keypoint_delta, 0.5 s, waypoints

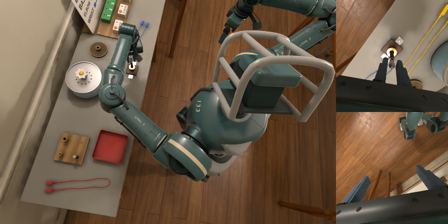R 357 726 594, 0 100 0, -65 0 -76, 110. L -79 912 541, 0 100 0, -95 0 -32, 20. Base. Camera 1026, 11 95 29, 99 -12 0

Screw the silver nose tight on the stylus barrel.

R500500500 L500498500525501475474501525 B500500500
